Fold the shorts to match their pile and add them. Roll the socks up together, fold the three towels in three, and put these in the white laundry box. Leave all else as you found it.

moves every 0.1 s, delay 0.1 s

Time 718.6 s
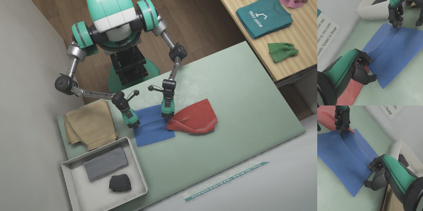C573 R457781315498600501554502416041t515519624i521575626m504575625r487576622l472577609e363743355 L504781328501600502507498600041t515481625i521425625m504425625r487425621l472422609e526769422

R493507535490502493500 L491506531487500502500e516523541
R493508536490502493500 L492507531488500502500
R496505524 L494505521493500501500
R499502510498501498500
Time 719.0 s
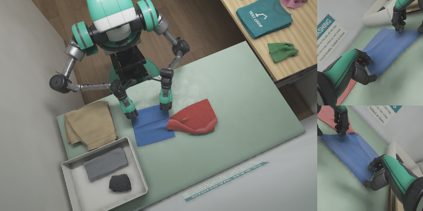C573 R455784328508599486550484415041t515519624i521575626m504575625r487576622l472577609e353746359 L500783340499599484507516599041t515481625i521425625m504425625r487425621l472422609e532779438

R500501500 L499500500500500500500
L500501499
hold
hold
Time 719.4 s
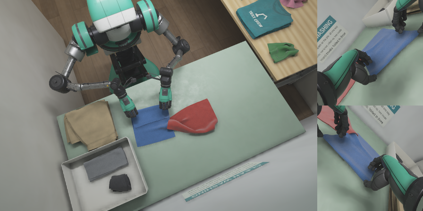C573 R455784329509599486550484415041t515519624i521575626m504575625r487576622l472577609e352747359 L500784340499599483506517598041t515481625i521425625m504425625r487425621l472422609e532780441

R500498500
R500498500
hold
hold
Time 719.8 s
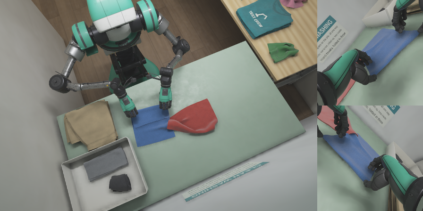C573 R455783329509599486550484415041t515519624i521575626m504575625r487576622l472577609e352747359 L500784340499599484506516598041t515481625i521425625m504425625r487425621l472422609e532780441

R500507502499500500500t500501500i500499500r500499500l500499500 L499507499499500500500t500499500i500502500m500501500r500501500l500502500
R500515503498500499500t500502500i500497500m500497500r500497500l500498500 L499515499498500500500t500497500i500503500m500503500r500503500l500503500
R500520502t501506500m500499500l500497500 L499521499498500500500t500494499i500501500m500501500
R501518501499500499500t500502500m500498500l500498500e499503501 L500518499498500500500t501488498i499504499m500502499r500503500l501503500
R501511500498500499500t500503500i500497500r500498500l500497500e499501501 L500511499498500500500t500498500i500501500m500501500
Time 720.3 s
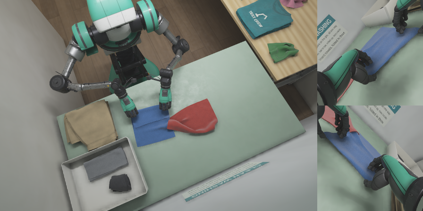C573 R455788330509598484550482415036t515521624i521572626m504573625r487573622l472576609e351749360 L500789340499598482506518598036t515479625i521427625m504427625r487427621l472425609e532782443

R501504499t501511497i500492498m500496499r500496500l500496500 L500504499498500500500t501493498i500505499m500503499r500505500l500505500
R500500499498500499500t500502500i500497500m500496500 L500500499497500500500t500502501i500500501m500501501r500502500l500502500
R500500499498500499500t500505499i500497499m500498499r500494500l500495500 L500500499t500497500i500502500m500501500r500503500l500504500
R501500499498500499500t501513497i500493499m500496499l500495500 L500500499498500501500t501485496i500508498m500504499r500502500
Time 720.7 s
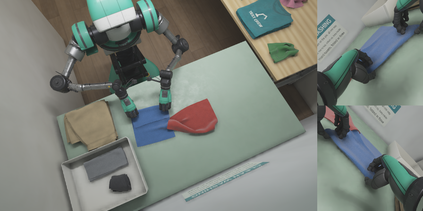C573 R455791329511598482550479416024t516529623i521566625m504570625r487570622l472572609e351749360 L500792339499598479506521597026t516471623i521430625m504429625r487431621l472429609e531784445

R501500498497500498500t500500501i500498500m500496500l500497500 L500499498497500501500t503471489i499516495m500509497r500503500l500503500
R501500499497500498500m500497501 L499500499496500500500t503471487i499516495m500510497r500503500l500503500
R500500499497500498500t499498501i500500501m500501501r500498500l500498500 L500499499496500500500t502482492i500511497m500508498r500504500l500503500
R501500499497500498500t501516495i500492498m500497499r500497500l500496500 L500500499497500500500i500512497l500503500
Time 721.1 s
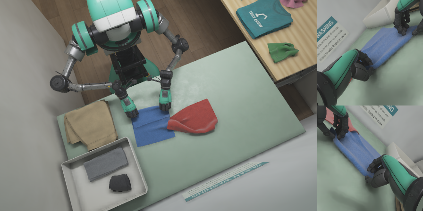C573 R456791328513597478549475417019t516531624i521564625m504566625r487565622l472567609e350750360 L499792338498597475506525597003t517455619i520438623m504436623r487434621l472432609e531785447

Rt503529488i500484495m500493497r500497500 L500500498497500500500t502483492i500513496m501505499r500503500l500503500
R501500499498500499500t503528487i499484494m500492497r500497500l500497500 Lt502482492i499514496m501506499r500503500l500504500
R501499498t502520490i499487495m500494498r500497500l500498500 L500499498t502482491i499515495m500507498r500503500
Ri499486495r500497500l500498500 L500499498499500500500t502481490i499516495m500507498r500503500l500503500
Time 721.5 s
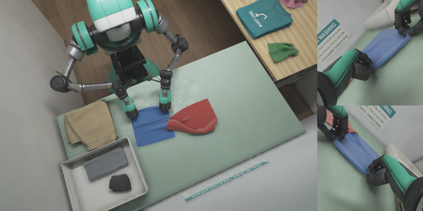C573 R456791328515596475548471417000t516544620i521559624m504561623r487562622l472563609e350751361 L499792337498596471506529595001t517455620i521438624m504438624r487438621l472436609e531785448

R501499498t503519490m501496499l500498500 L500499498t502480490m500508498r500503500l500502500
Rt503520490i500484494m501496499r500498500l500497500 L500499499501500500500i500517494l500502500
R501499499502500501500m500495499r500498500 L500499498503500500500t502479489m500508497r500502500l500502500
R501498499503500502500t503521490i499483494m500495499r500498500l500498500 L500499499504500500500t502478489i499518494m500508497r500502500l500502500
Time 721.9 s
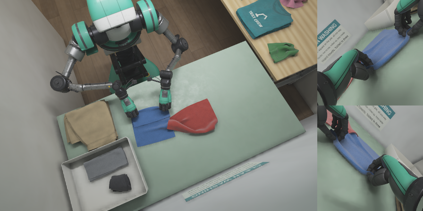C573 R457791327515596475548471418000t516545620i521559624m504559623r488559622l473561609e350751361 L499791337498596471506529595001t517455621i521439625m504439625r487442622l472440609e531785447

R501498499504500502500t502521489r500498500l500498500 L500499499504500500500
R500498499504500502500i499482493m500495498r500498500 L500498499504500500500t502477488m501509496l500501500
R500498498504500502500t503522488i499481493m500494498r500498500l500498500 L499498499504500500500i500519493r500502500l500502500
R500498498504500502500i499481493 L499499499504500499500t503476487m501509496
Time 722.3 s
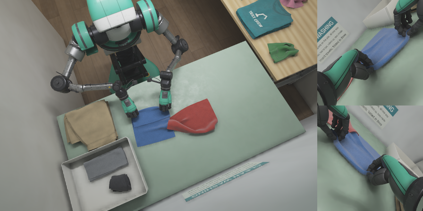C573 R457791327513597479549475416000t516545621i520559625m504558623r488556622l473558609e352750360 L500791336498597475506525597001t516455621i520439625m504440625r487443622l472441609e531784444

R501499499503500503500t503523488 L500499498504500499500
R501499500502500502500t503524488i500481493m501494498r500499500l500499500 L500499499503500500500
Ri499480492l500499500 Lm500510496
Rt503525487m501493497r500498500l500498500
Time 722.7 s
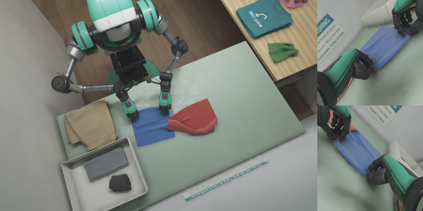C573 R457791327509598484550482415000t516545621i521559625m504557624r488555622l473557609e353749359 L499791336499598481506519598000t518455621i523440625m504440625r487445622l472443609e530783441

Lt502475487r500501500
Li497519493l500501500
hold
Li498520492
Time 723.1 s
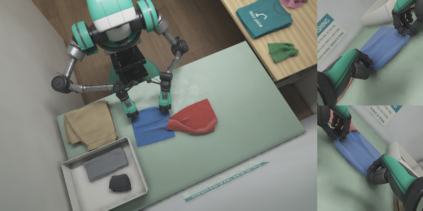C573 R457790327509598484550482415000t515545621i518559625m504557624r488553622l473555609e353749359 L499791336499598481506519598000t517455622i522439626m504441625r487446622l472444609e530783441

Lt503474486m501510496r500501500
R499500499
R499501499
Ll500501500
Li500521492
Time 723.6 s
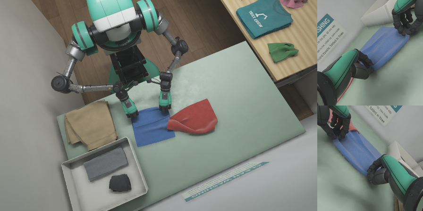C573 R457790326509598484550482415000t515545621i518559625m504557624r488553622l473555609e353749359 L499791336499598481507519598000t517455622i520439626m504441625r487446622l472444609e530783441

hold
hold
Lm500511495r500501500
R500499500 L500499500501500500500
R500494498502500501500 L501494499503500499500
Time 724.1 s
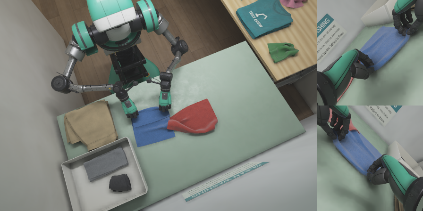C573 R457791326509598484550482415000t515545621i518559625m504557624r488553622l473555609e353749359 L499791336499598481506519598000t518455622i522440626m504441625r487447622l472445609e530783441

R500489496504499503500 L501490498505501499500t502473485
R500487495506499503500 L502487496506501500500
R501487495506499503500i502479491 L502487496506501500500
R501487495505499503500 L502487496506501499500
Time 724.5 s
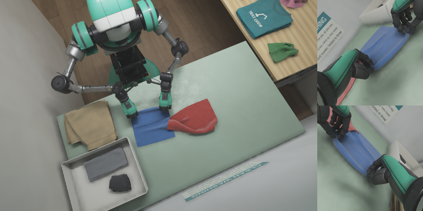C573 R457787325506599490551489415000t515545621i518559625m504557624r488553622l473555609e354747358 L500787335499599488507512599000t518456622i523440626m504442625r487447622l472445609e530780437

R501488495505498503500 L502488496506501499500
R500488494503499502500t502525486i495480492m500493497r500499500 L502488495
R501488493m500493497l500499500 L502488494
R501488493500499500500e503492498 L502488494500499500500
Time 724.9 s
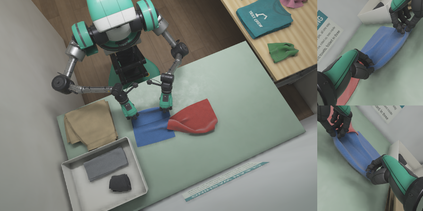C573 R457782323503600496553495415000t516546621i521558626m504556624r488552622l473555609e357745357 L501782333500600495509505599000t518456622i523440626m504442625r487447622l472445609e529775431

R501488491i501479491 L503488493
R501489490 L503489492
R502490490t503526486m501493497 L503489491
R502490490500499500500i491482492r500499500 L503489491
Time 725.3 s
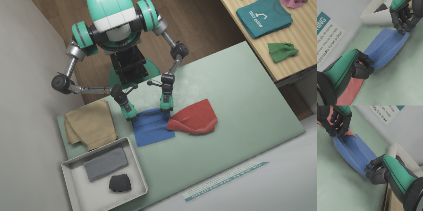C573 R458777319503600496554495416000t520546622i530556626m504555624r488552622l473554609e358742356 L502777330500600495508505600000t518456622i523440626m504442625r487447622l472445609e528773427

R502489490m500493497l500499500 L503489491
R502489490i492480491 L503490490
R502490489 L503491490
R501491488499499500500i498478490 L504492491
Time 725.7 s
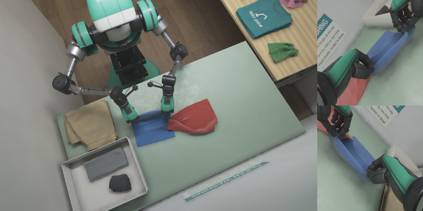C573 R459773315503600496555495416000t516548621i521559626m503555623r488551622l473553609e360741356 L503773326499600495508505600000t518456622i523440626m504442625r487447622l472445609e527769423

R501492489 L504492491
R501492489 L503491490
R502492489500499500500t500525486i489482492 L502491490
R502492488 L502492490
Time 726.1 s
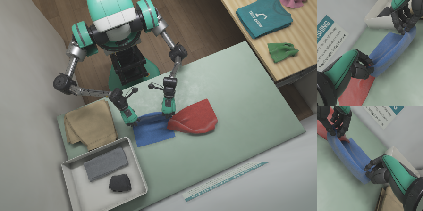C573 R460770311503600496556495417000t520547622i530556626m504555624r488551622l473553609e362740355 L504770322500600495508505600000t518456622i523440626m504442625r487447622l472445609e526766420

R502492488500499500500i493479491 L503493489
R502493487i500476490 L504493489500499500500
R501494488 L504494490
R500496493 L502496494
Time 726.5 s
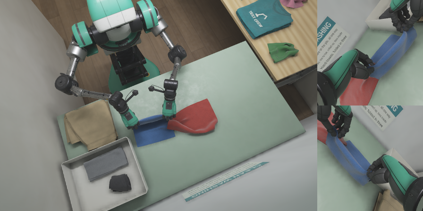C573 R461767306503600497557495418000t518548621i521560627m503554624r488551622l473553609e365739354 L505767318499600495507505600000t518456622i523440626m504442625r487447622l472445609e524762416

L501498498
Rr500499500
hold
hold
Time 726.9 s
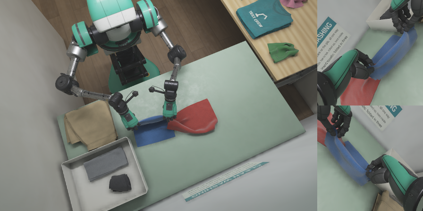C573 R461767305503600496557495418000t520548621i525559627m504554623r488550622l473553609e366738354 L505767317500600495507505600000t518456622i523440626m504442625r487447622l472445609e523761415

hold
hold
hold
hold
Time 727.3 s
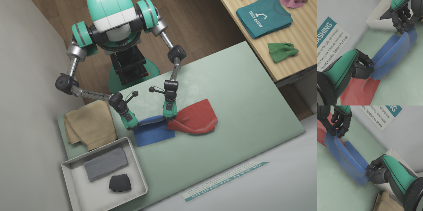C573 R461767305503600496557495418000t520548621i525559627m504554623r488550622l473553609e366738354 L505767317500600495507505600000t518456622i523440626m504442625r487447622l472445609e523761415

hold
hold
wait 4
R499499502 L499499502 B502500500
R498499504 L498499505 B504500500
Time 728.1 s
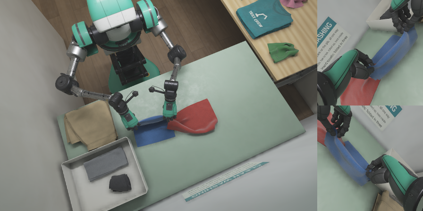C573 R461767305503600496557495418000t520548621i525559627m504554623r488550622l473553609e366738354 L505767317500600495507505600000t518456622i523440626m504442625r487447622l472445609e523761415

R497500506 L498500507 B507500500
R497501508 L498501508 B509500500
R496500510e492497502 L497499510 B511500500
R495500512 L496500512 B512499500
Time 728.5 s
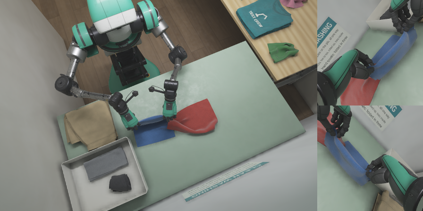C573 R461767305503600496557495418000t520548621i525559627m504554623r488550622l473553609e365739352 L505767317500600495507505600000t518456622i523440626m504442625r487447622l472445609e525762414

R495499514500499500500 L495499514 B513499500
R494500514 L495500514 B515499500
R494500514 L495500515 B516500499
R495500515 L495501515 B517500500
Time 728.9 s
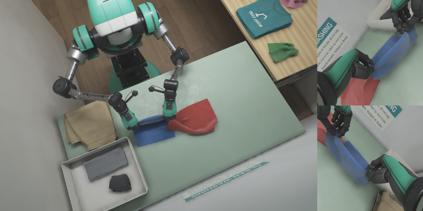C573 R461767305503600496557495418000t520548621i525559627m504553623r488550622l473553609e363738348 L505766317500600495507505600000t518456622i523440626m504442625r487447622l472445609e529765412

R494500516 L494500516 B517500500
R494499517 L494499516 B516499500
R493500515 L494499515 B515499499
R494499514 L495499514 B515500500
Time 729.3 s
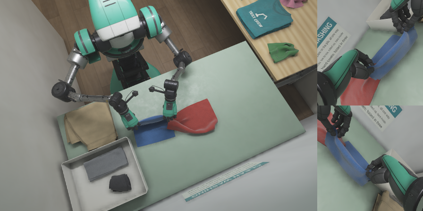C573 R461767305503600496557495418000t520548621i525559627m504553623r488550622l473553609e362739343 L505767317499600495507505600000t518456622i523440626m504442625r487447622l472445609e533768409

R495499513 L496499514 B514500500
R497500512 L497500512 B512500500
R496500510 L496499510500500500500 B511499500
R496499508 L496499508 B509500500
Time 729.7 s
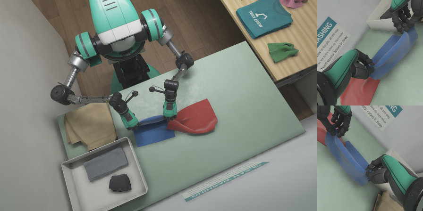C573 R461767305503600496557495418000t520548621i525559627m504553623r488550622l473553609e362739339 L506767317499600495507505600000t518456622i523440626m504442625r487447622l472445609e536769406

R497500506 L498499506 B506500500
B504500500
R500498503 L500498503
R499499501
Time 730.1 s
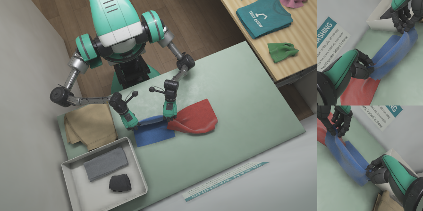C573 R461767304503600496557495418000t520548621i525559627m504553623r488550622l473553609e361739337 L506767317500600495507505600000t518456622i523440626m504442625r487447622l472445609e538770405

hold
hold
hold
hold
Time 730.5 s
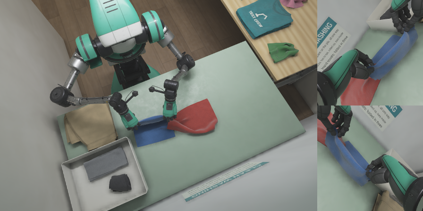C573 R461767305503600496557495418000t520548621i525559627m504553623r488550622l473553609e361739336 L505766317500600495507505600000t518456622i523440626m504442625r487447622l472445609e538770405

hold
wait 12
R501503496500499502500 L501503496501500501500
R503506491501498504500 L502507491503501501500
R504508488501497505500 L502509488504502502500
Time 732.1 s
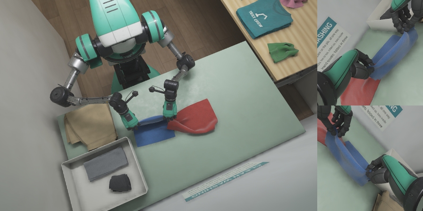C573 R461767304503600496558495418000t520548621i525559627m504553623r488550622l473553609e362739336 L506767316499600495507505600000t518456622i523440626m504442625r487447622l472445609e538770404

R503507488501497504500 L502508488504502502500
R503507489500498504500 L502507488
R503506489500498503500 L503506489502500501500
R503506489500498503500 L504506489501500502500
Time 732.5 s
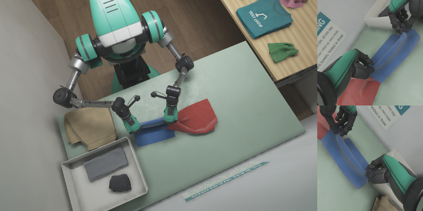C573 R462770300497600498561500421000t520548621i525559627m504553623r488550622l473553609e366739335 L506770312497600501509500600000t518456622i523440626m504442625r487447622l472445609e536769401

R503506489500498502500 L503506489501501502500
R503506489499498502500 L503506489501501501500
R503505489499498502500 L504505489501501501500
R503505489499498503500 L504505489501500502500
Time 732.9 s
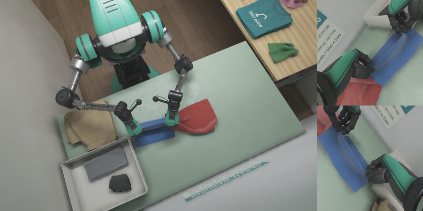C573 R464773295493600498563502422000t520548621i525559627m504553623r488550622l473553609e369740334 L507773307494600503510498599000t518456622i523440626m504442625r487447622l472445609e534768399

R503506489500498503500 L503506489502500502500
R503507489500498502500 L503507489
R503508490500498502500 L503508489501501501500
R503508490499498502500 L503508490502501501500
